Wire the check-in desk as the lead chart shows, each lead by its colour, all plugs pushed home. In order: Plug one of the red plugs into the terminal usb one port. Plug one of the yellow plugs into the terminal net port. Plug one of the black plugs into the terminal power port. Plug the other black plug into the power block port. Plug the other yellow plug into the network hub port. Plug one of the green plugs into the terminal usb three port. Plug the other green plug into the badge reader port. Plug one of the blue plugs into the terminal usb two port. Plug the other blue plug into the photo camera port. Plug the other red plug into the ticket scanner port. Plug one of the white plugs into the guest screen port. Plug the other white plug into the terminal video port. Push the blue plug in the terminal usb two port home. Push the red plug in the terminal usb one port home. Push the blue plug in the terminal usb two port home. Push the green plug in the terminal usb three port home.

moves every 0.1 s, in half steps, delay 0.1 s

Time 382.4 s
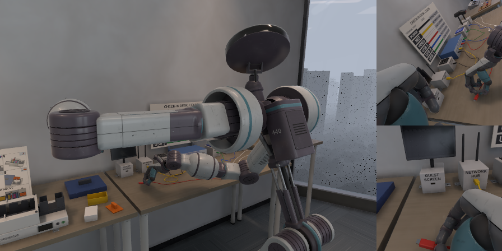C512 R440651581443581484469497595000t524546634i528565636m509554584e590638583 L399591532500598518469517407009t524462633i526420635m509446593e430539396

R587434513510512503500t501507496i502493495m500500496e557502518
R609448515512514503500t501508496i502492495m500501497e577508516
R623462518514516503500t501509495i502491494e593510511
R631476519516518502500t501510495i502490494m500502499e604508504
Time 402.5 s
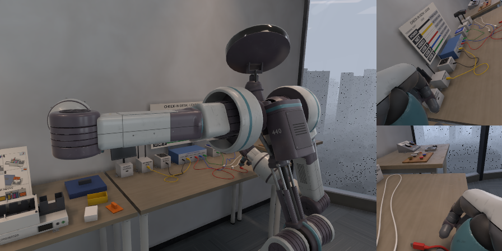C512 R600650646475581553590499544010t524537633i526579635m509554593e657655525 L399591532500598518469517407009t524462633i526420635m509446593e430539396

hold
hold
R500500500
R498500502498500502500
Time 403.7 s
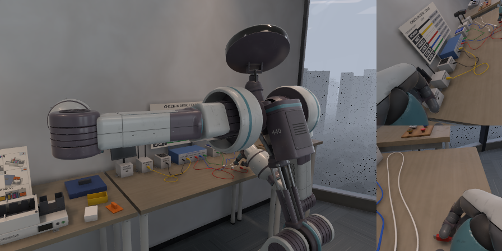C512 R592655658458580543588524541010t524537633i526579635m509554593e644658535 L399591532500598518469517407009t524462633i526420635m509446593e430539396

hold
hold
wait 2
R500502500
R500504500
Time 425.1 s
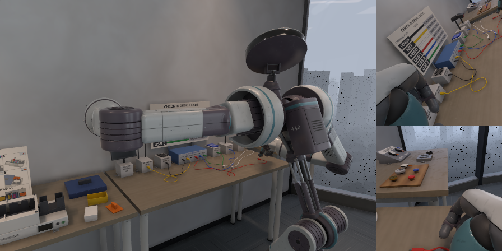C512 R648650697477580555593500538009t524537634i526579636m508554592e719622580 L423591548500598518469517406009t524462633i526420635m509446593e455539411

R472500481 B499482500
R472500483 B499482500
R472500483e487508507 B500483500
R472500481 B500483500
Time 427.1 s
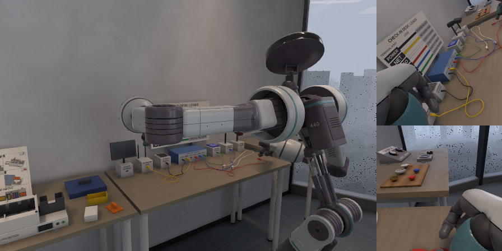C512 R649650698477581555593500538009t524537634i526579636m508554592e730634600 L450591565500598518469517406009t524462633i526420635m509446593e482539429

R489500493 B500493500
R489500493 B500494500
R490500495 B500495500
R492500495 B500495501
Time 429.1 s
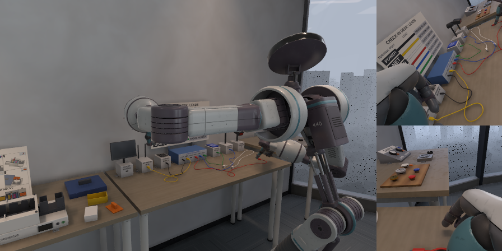C512 R649650698477581555592500538071t524498654i521625654m508554592e731636602 L454591567500598518469517406009t524462633i526420635m509446593e486539431

Rt498493499
hold
hold
hold
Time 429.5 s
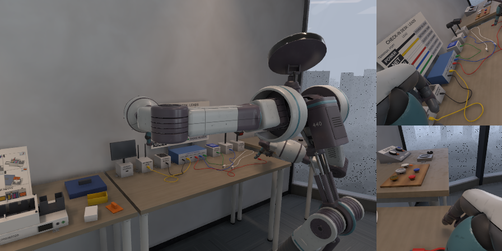C512 R649650698477581555592500538083t522486652i522624654m508554592e731636602 L454591567500598518469517406009t524462633i526420635m509446593e486539431

hold
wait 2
R500484500t500505501i500497500
R500466498502500500500t500509502i500493500
R499450490511496507500t500511502i500492500
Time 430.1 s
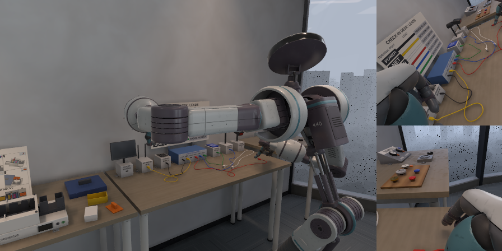C512 R649646697477580555592500538077t522490652i522619656m508554592e731636603 L454591567500598518469517406009t524462633i526420635m509446593e486539431

R500452482521490514500t500512501i500493499e541486476
R502484478526488517500i500493499e557484453
R502522478526490517500i499491500e555488437
R500534482519492512500t499502498i499490500e538494445
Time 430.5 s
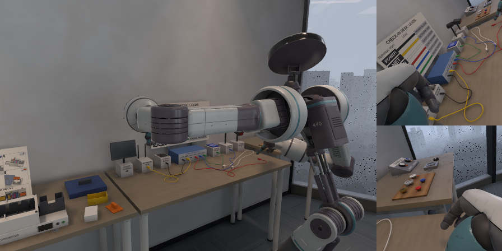C512 R648641694466569564590503544060t522502654i522610655m508554592e738634598 L454591567500598518469518406009t524462633i526420635m509446593e486539431

R499528488510496505500t500505499i500490500e519498468
R499516494504498502500t500509500i500490500e508502485
Rt500510500i501490500e503500494
Rt500511500i501489500
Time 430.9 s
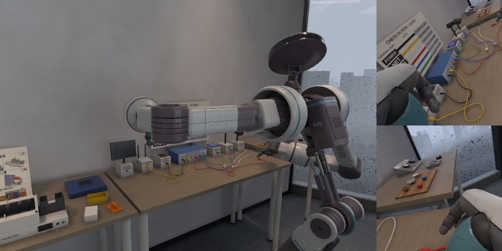C512 R648646692461563567588504547048t522508653i521598655m508554592e743633590 L454591567500598518469517406009t524462633i526420635m509446593e486539431

Rt500511500i501489500
Rt500511500i501489500
Rt500510500i500494500
Rt500510500i501494500
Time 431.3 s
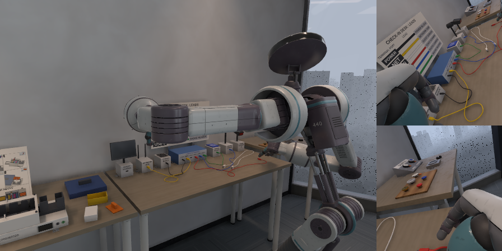C512 R648646692461563567588504547028t522522653i523585655m508554592e743633590 L454591567500598518469517406009t524462633i526420635m509446593e486539431

Rt500510500i500495500
Rt500511500
Rt500503499i500495499
Rt500500499i500499500
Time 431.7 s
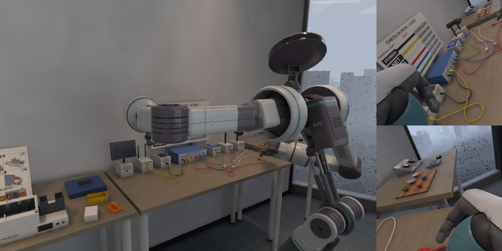C512 R648646692461563567588504547013t522534653i523579655m508554592e743633590 L454591567500598518469517406009t524462633i526420635m509446593e486539431

R500502502t500501500
R499502508t500501500i500499500
R501504514t500508499i501492498m500500498
R500508524t500501500i500501500m500500501
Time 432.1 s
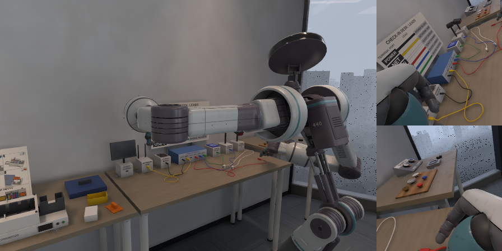C512 R648646693461563567588504547012t522534653i523578655m508554592e743633590 L454591567500598518469517406009t524462633i526420635m509446593e486539431

R499512530t500502500m500500501
R499512532e494500518
R499514532
R499516530
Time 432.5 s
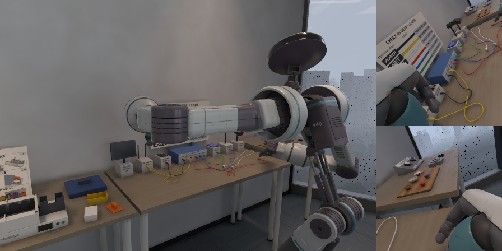C512 R647648700461563567588504547009t522537653i523579655m508554593e741633593 L454591567500598518469517406009t524462633i526420635m509446593e486539431

R499518528
R497520526
R498524522
R497524514e498500504
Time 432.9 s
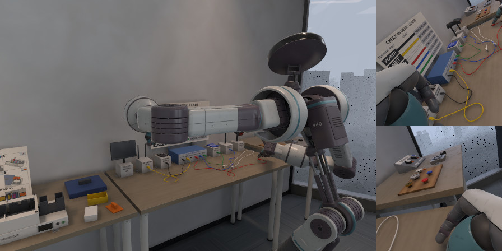C512 R647653706461563567588504547009t522537653i523579655m508554593e738635595 L454591567500598518469517406009t524462633i526420635m509446593e486539431

R497520506
R500512502
R500508502
hold
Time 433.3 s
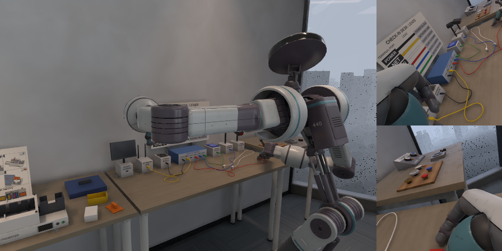C512 R647657707461563567588504547009t522537653i523579655m508554593e738635595 L454591567500598518469517406009t524462633i526420635m509446593e486539431

R498500500
hold
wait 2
R502502500
R502504500
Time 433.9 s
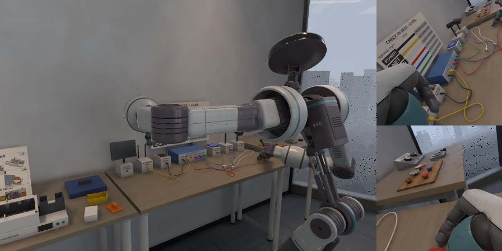C512 R646657707461563567588504547009t522537653i523579655m508554593e738635595 L454591567500598518469517406009t524462633i526420635m509446593e486539431

R500506500
R500508500
R500508500
R500500500
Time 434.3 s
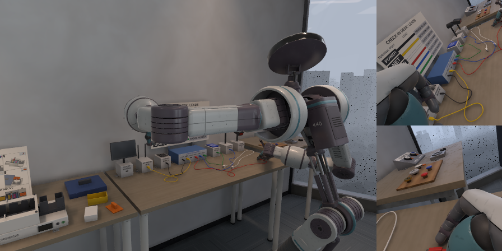C512 R646658707461563567588504547009t522537653i523579655m508554593e738635595 L454591567500598518469517406009t524462633i526420635m509446593e486539431

hold
hold
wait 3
Rt500499501i500499500
R502504498t499502501i500496500
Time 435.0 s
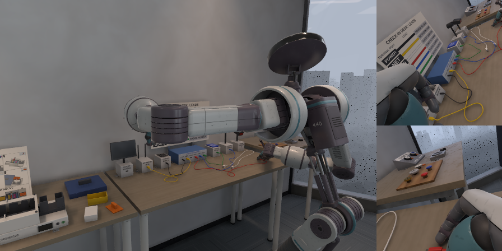C512 R646658707461563567588504547009t522537653i523579655m508554593e738635595 L454591567500598518469517406009t524462633i526420635m509446593e486539431

R502508496t499504500i500495500
R500510498t499506500i500494500
R500512498t499507500i501494500
Ri501494500
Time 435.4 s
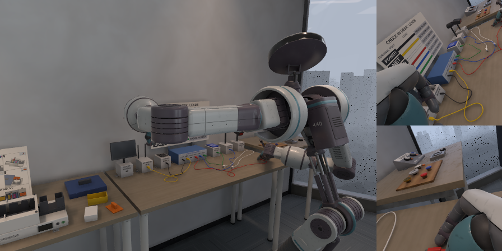C512 R647658707461562568588503547004t523540654i524575655m508554593e738635594 L454591567500598518469517406009t524462633i526420635m509446593e486539431

R500512500t499506499i501493499
Rt497508499i500493500
hold
Rt497506498i500495498m500500499
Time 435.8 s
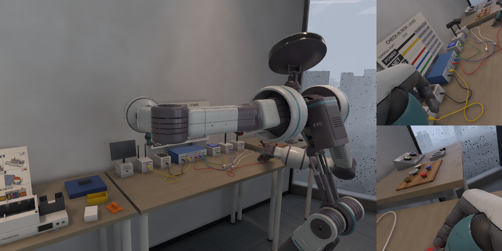C512 R647658707461562568588504548000t524544654i525569656m508554593e738635594 L454591567500598518469517406009t524462633i526420635m509446593e486539431

Rt499515494i502487494m500500497
Rt500523491i504478491m500499496
Rt500525490i504478490m500500496
Ri504478491m500500496
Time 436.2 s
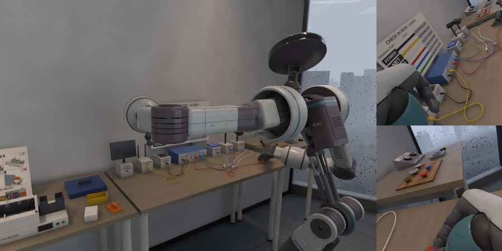C512 R647658707461562568588504548000t524545654i525567655m508554590e738635594 L454591567500598518469517406009t524462633i526420635m509446593e486539431

R500504502m500500496
R500498504m500500496
R499486508500500498500
R499474514t500521493i503480492m500500496
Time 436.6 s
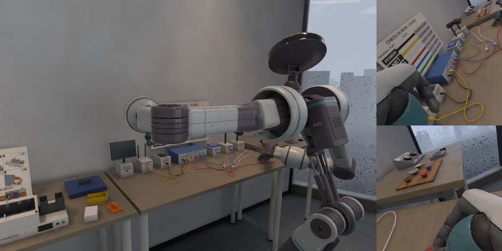C512 R647658707461563567588504547000t523546653i525568655m508554585e738636594 L454591567500598518469517406009t524462633i526420635m509446593e486539431

R496468520500500502500t500513496i502486495e496494522
R495466526499504506500t500510497i502489496m500500496e490496523
R497470532499508512500e482504520
R498476538498510516500m500501498
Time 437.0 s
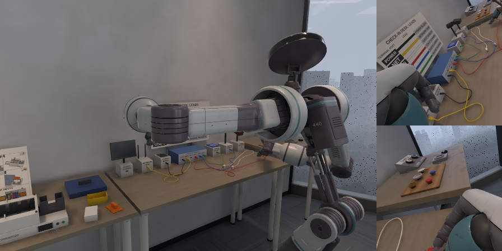C512 R646650713460561568589508545000t523545653i525568655m508554580e735635599 L454590567500598518469517406009t524462633i526420635m509446593e486539431

R498484538496510518500t501513496i502488496m500502498
R498486538494510518500t501511496i502489496
R500490536490508519500
R499492534488508521500e474504519
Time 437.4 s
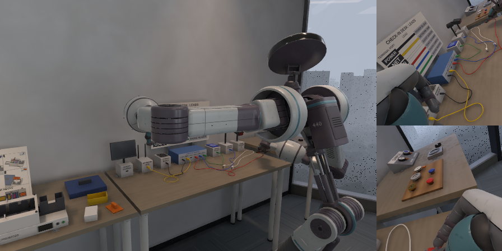C512 R645647720458559569590520539000t523545653i525568655m508556578e730637601 L454591567500598518469517406009t524462633i526420635m509446593e486539431

R501494530486508521500t501513496
R501494528486506519500t501515495i502486495
R499498526484504519500t502518495i503484494
R499496526484502520500t501516495i502486495
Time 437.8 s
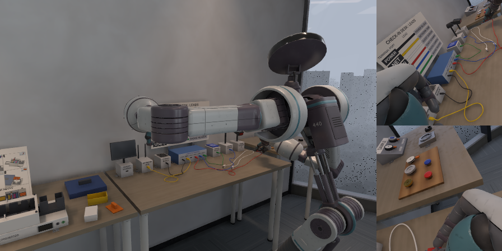C512 R645646728451559564587539530000t523545653i525568655m508556578e723639606 L454591567500598518469517406009t524462633i526420635m509446593e486539431

R502498524484502520500t502517495i503484494e486498519
R502496524484502520500t502519493i503481492e486496521
R502498524484502519500t503521492i504479491e484496519
R500498522484500519500t503519493i503481492e482498518
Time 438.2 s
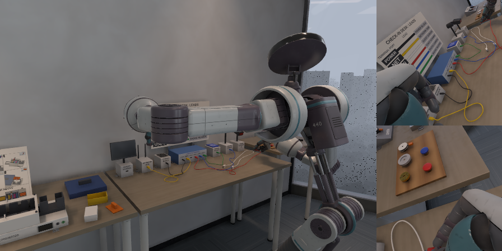C512 R645645732444559558581554524000t523546653i526568655m508556578e720638609 L454591567500598518469517406009t524462633i526420635m509446593e486539431

R500500520484498520500t502517494i501483493e484498519
R500500520484498520500t502514496i500486495e484498517
R500498522484500520500t501512497i500488496e484496519
R500500520484498520500t502514495i502486495
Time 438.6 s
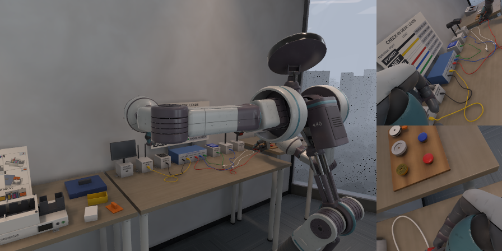C512 R644645737434556550570569516000t523545653i525568655m508556578e715638614 L454591567500598518469517406009t524462633i526420635m509446593e486539431

R500502520484498520500t502512496i502488496
R500502520484498520500
R500502520484498520500
R498502518484496520500t502511497i502489496
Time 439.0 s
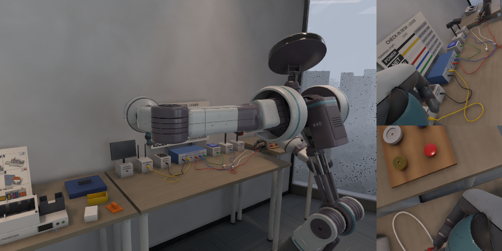C512 R644645741425550542558581508000t523545653i525568655m508556578e711637617 L454591567500598518469517406009t524462633i526420635m509446593e486539431

R498502520486496521500
R498504520486496521500
R498504520486498521500t502513496i501489496
R496504520486498521500t502511496i501490496
